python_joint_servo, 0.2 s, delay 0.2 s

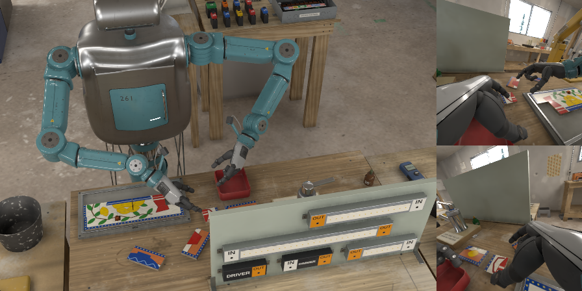R joints 72 15 -90 89 25 -32 110, 519 136 84, -9 76 -64, 99 12 0, 50, tips 15 2 124, 15 91 125, 6 43 74. L joints 85 83 -114 121 45 -1 85, 420 231 89, 0 -76 -64, -100 -1 0, 50, tips 15 -2 124, 15 -91 125, 6 -44 74. Torso joints 283. Base. Camera 1696 -4 1381, -73 14 -67, 19 98 -1
right.servo_j([1.248, 0.267, -1.567, 1.550, 0.442, -0.561, 1.917])
right.gripper.move(0.050)
right.move_thumb(0.015, 0.002, 0.124)
right.move_index(0.015, 0.091, 0.125)
right.move_middle(0.006, 0.043, 0.074)
left.servo_j([1.477, 1.446, -1.993, 2.117, 0.787, -0.010, 1.478])
left.gripper.move(0.050)
left.move_thumb(0.015, -0.002, 0.124)
left.move_index(0.015, -0.091, 0.125)
left.move_middle(0.006, -0.044, 0.074)
torso.move(0.283)
base.move(0.000, 0.000, 0.000)

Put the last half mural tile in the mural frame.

right.servo_j([1.068, 0.082, -1.482, 1.249, 0.261, -0.416, 1.943])
right.gripper.move(0.051)
right.move_thumb(0.016, 0.002, 0.125)
right.move_index(0.015, 0.092, 0.125)
left.servo_j([1.475, 1.446, -1.991, 2.117, 0.787, -0.010, 1.478])
left.move_thumb(0.015, -0.003, 0.125)
